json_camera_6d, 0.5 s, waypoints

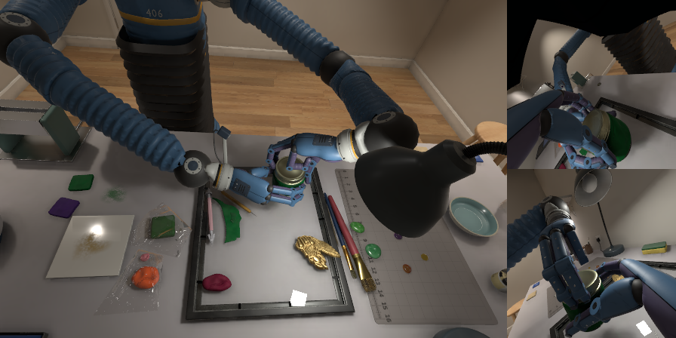R 86 20 650, 77 -13 62, 56 59 -57, 78, tips 14 -5 145, 22 90 142, 5 88 143, -9 36 58. L 97 4 626, -30 55 78, 89 45 3, 79, tips 13 4 144, 24 -89 143, 5 -90 143, -9 -35 58. Camera 1358, 7 -63 -77
{"right": {"position": [0.086, 0.020, 0.650], "rotation": [0.297, -0.793, -0.531, 0.564, 0.595, -0.573], "gripper": 0.078, "thumb": [0.014, -0.005, 0.145], "index": [0.022, 0.090, 0.142], "middle": [0.005, 0.088, 0.143], "ring": [-0.009, 0.036, 0.058]}, "left": {"position": [0.097, 0.004, 0.626], "rotation": [0.331, -0.704, 0.628, 0.895, 0.446, 0.028], "gripper": 0.079, "thumb": [0.013, 0.004, 0.144], "index": [0.024, -0.089, 0.143], "middle": [0.005, -0.090, 0.143], "ring": [-0.009, -0.035, 0.058]}}

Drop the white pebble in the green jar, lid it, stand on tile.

{"right": {"position": [0.086, 0.018, 0.651], "rotation": [0.290, -0.800, -0.526, 0.584, 0.583, -0.564], "gripper": 0.063, "thumb": [0.012, 0.016, 0.148], "index": [0.022, 0.074, 0.142], "middle": [0.006, 0.074, 0.141], "ring": [-0.009, 0.036, 0.058]}, "left": {"position": [0.097, 0.004, 0.626], "rotation": [0.352, -0.698, 0.624, 0.887, 0.461, 0.015], "gripper": 0.078, "thumb": [0.014, 0.001, 0.144], "index": [0.024, -0.091, 0.143], "middle": [0.005, -0.091, 0.143], "ring": [-0.009, -0.035, 0.058]}}
